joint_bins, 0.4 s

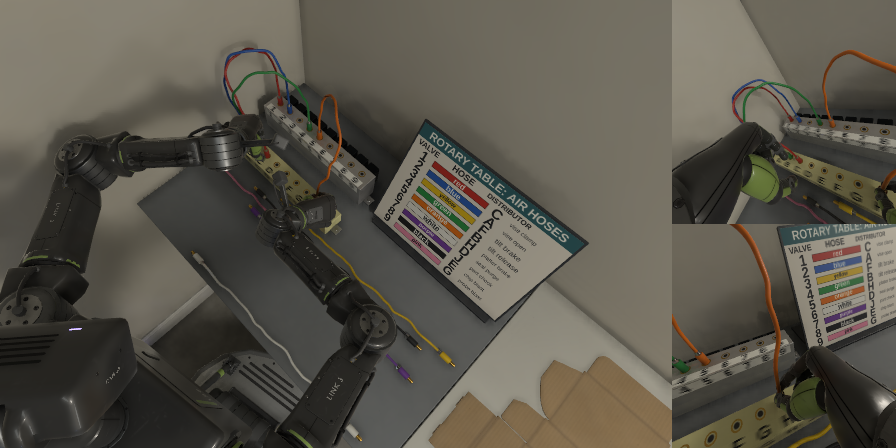R joints 71 3 -91 81 19 -83 150, 595 81 84, 50 46 -73, 64 -77 -4, 0, tips 13 37 124, 17 54 126, 6 44 70, -10 40 62, -21 40 55. L joints 82 40 -69 106 42 -103 91, 561 209 227, 17 -5 -98, -79 -60 -11, 13, tips 15 -27 124, 15 -67 125, 6 -43 74, -10 -40 66, -22 -39 59. Torso joints 455. Base. Camera 191 -238 1034, 35 23 -91, 57 -82 1

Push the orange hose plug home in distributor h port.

127 126 122 124 128 132 133 1 128 128 128 128 127 127 128 128 125 128 129 125 128 128 126 128 128 128 127 128 129 127 36 128 128 128 128 128 128 128 128 128 128 128 128 128 128 128 128 128 128 128
